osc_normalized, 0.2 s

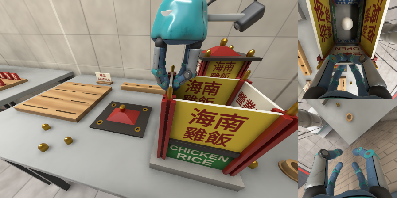R 273 -399 323, 0 0 -100, 8 -100 0, 37, tips 0 -25 123, 25 0 124, 0 25 123, -25 0 123. L 354 26 216, -1 0 -100, -68 -73 0, 5, tips 0 9 122, 9 0 122, 0 -10 122, -10 0 122. Base. Head 15 35. Camera 162 23 308, 79 21 -57, 26 -97 0

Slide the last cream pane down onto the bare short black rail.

[0.000, 0.000, 0.000, 0.000, 0.000, 0.000, 0.42, 0.000, 0.000, 0.000, 0.000, 0.000, 0.000, 0.000, 0.000, 0.000, 0.000, 0.000, 0.000, 0.002, -0.002, -0.047, 0.000, 0.000, 0.000, 1.00, 0.000, 0.000, 0.000, 0.000, 0.000, 0.000, 0.000, 0.000, 0.000, 0.000, 0.000, 0.000, 0.000, 0.000, 0.000, 0.000, 0.000]
